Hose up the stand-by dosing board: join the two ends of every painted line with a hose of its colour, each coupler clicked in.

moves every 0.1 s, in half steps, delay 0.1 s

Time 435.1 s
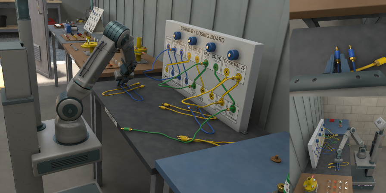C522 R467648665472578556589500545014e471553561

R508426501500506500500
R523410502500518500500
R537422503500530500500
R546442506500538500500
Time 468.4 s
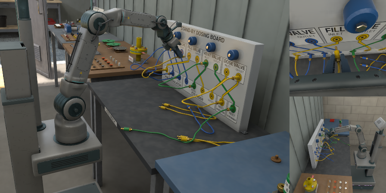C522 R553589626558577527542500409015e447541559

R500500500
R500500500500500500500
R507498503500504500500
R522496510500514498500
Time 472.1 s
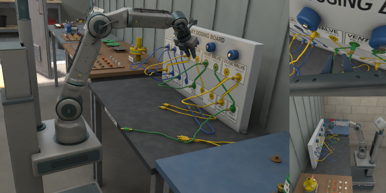C522 R564583594540578548576501435024e454542546

R524550408498468500500
R516568432498466500500
R509582462498462500500
R499592496498460500500
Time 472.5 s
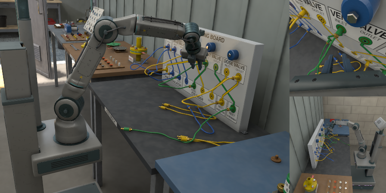C522 R568594578528579555589500454024e463545540

R495598519498460500500
R492602536498460500500
R490602545498460500500
R490600543498460500500
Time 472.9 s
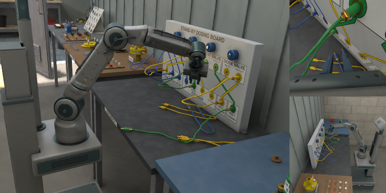C522 R567614582512580559598500481024e473551538

R490600536498460500500
R494598523500460500500
R496590511500462500500
R498558502500476500500
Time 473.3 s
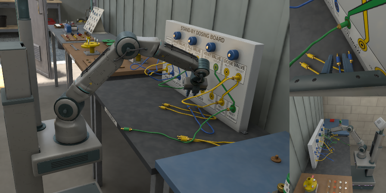C522 R565636588493580559599500512024e487562538

hold
hold
hold
hold
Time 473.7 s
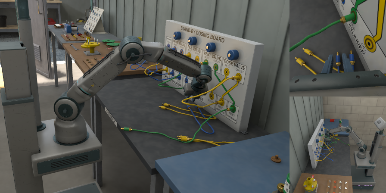C522 R565639589490580559599500516024e489564538

R499520494
R498540488498502500500
R498548488
R499538494
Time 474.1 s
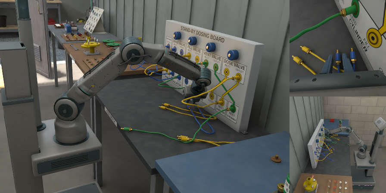C522 R565644587491581559599500515024e490565537

R500526498
R502514500
hold
hold
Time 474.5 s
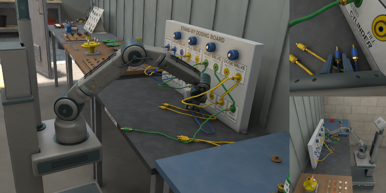C522 R565648587491581558599500515024e491566537

R500500500500500500475
hold
hold
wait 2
Re498498513
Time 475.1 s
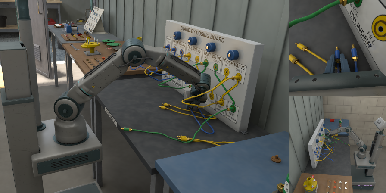C522 R565648587491581558599500515013e491567537

Re496496531
Re494496542
Re494496546
Re496498545
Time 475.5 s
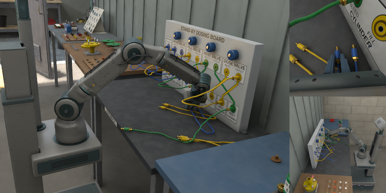C522 R565648587491580559599500515013e491566542

Re496500545
R500502500e496504543
R500488498e491500538
R498452498e482486522
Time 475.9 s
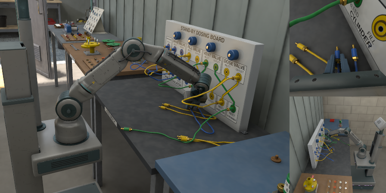C522 R565648587491581559599501515013e490566552

R491416496500502498500e466468504
R474400480500508500500
R457406465500514500500
R442418450500518500500
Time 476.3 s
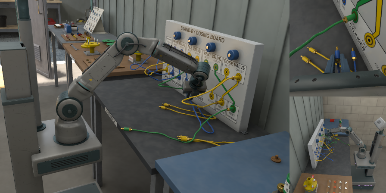C522 R561630583494581559600500510013e480557551

R432430441500522500500
R425436437502524502500
R425436435502524502500
R423436437500524502500
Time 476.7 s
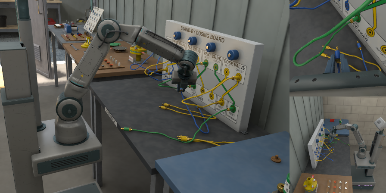C522 R548618573503580560600500496013e466547547

R420436444500526502500
R414436455500528500500
R409438470500530500500
R404444496500532500500
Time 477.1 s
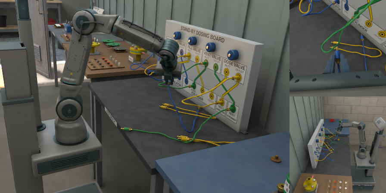C522 R532605562514579559597500477013e443538541

R404454520502532500500
R410466549502532500500
R420478572500530500500e384510465
R431490590500528500500
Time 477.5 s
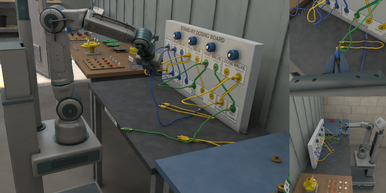C522 R513597568528579555590500455013e413536534

R443494600502526500500
R461496607502528502500
R478494612500528502500
R501492614502530500500
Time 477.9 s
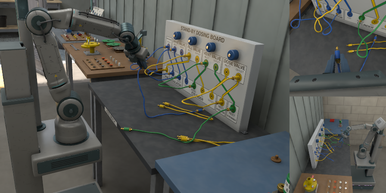C522 R503596588538578549579500439013e399538531

R521488612502530498500
R540486606502530500500
R557484601502528500500
R571484595502526500500
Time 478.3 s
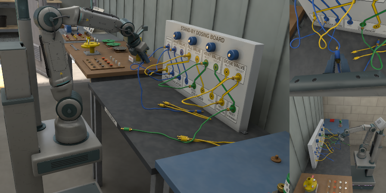C522 R508593610547578541566500425013e405537538

R578484589502526498500
R581484587502526498500
R583484584502524498500
R584486580502522498500
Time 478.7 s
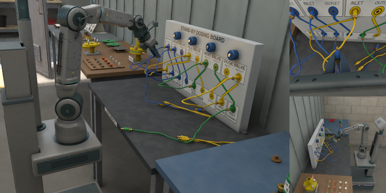C522 R523590629554577532551500414013e427536546

R585492572502518498500
R584500560502512498500
R575504545
R545504524500502500500
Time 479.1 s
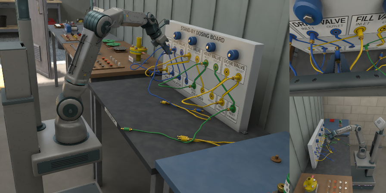C522 R540589642558577527542500409013e452542555

R516500507
hold
hold
hold
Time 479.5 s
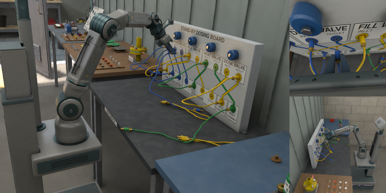C522 R544589644558577527542500409013e458545558

hold
hold
hold
hold
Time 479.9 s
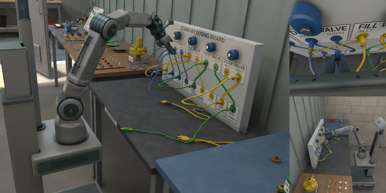C522 R544589644558577527542500409013e458545558

hold
hold
hold
hold
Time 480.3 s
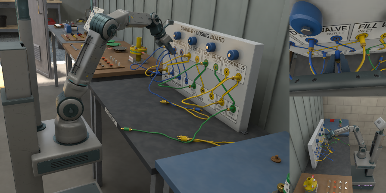C522 R544589644558577527542500409013e458545558

hold
hold
hold
hold
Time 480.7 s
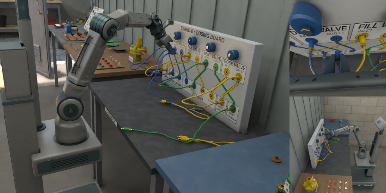C522 R544589644558577527542500409013e458545558

hold
hold
hold
hold
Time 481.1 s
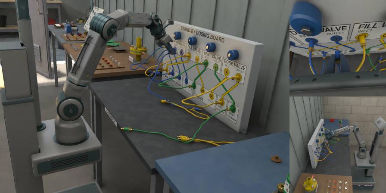C522 R544589644558577527542500409013e458545558

hold
hold
hold
hold
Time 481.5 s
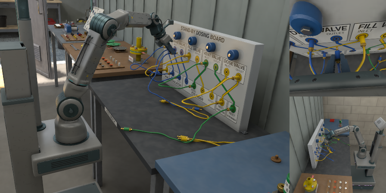C522 R544589644558577527542500409013e458545558

hold
hold
hold
hold
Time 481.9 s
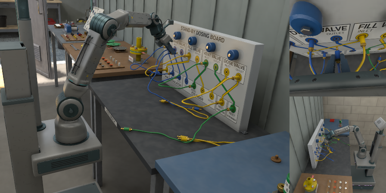C522 R544589644558577527542500409013e458545558

hold
hold
hold
hold
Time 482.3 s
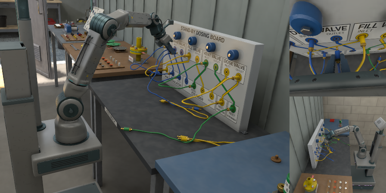C522 R544589644558577527542500409013e458545558

hold
hold
hold
hold
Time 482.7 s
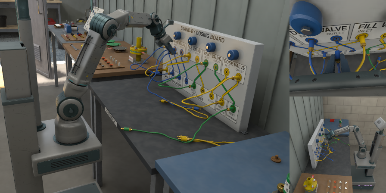C522 R544589644558577527542500409013e458545558

hold
hold
hold
hold
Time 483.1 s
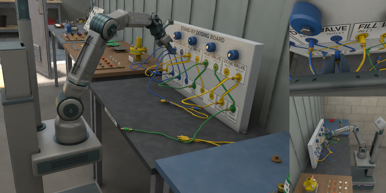C522 R544589644558577527542500409013e458545558

hold
hold
hold
hold
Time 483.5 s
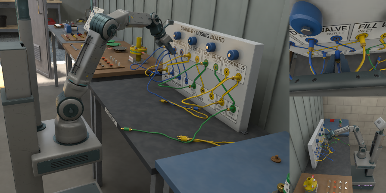C522 R544589644558577527542500409013e458545558

R516498507502502498500
R531496515
R536498518
R531500515e533520514
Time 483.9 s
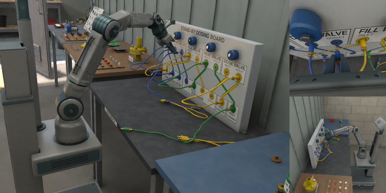C522 R548589646559576527541500409013e460546559

R529498513501500496500
R531500513503500493500
R534500516504500491500
R538500517504500491500
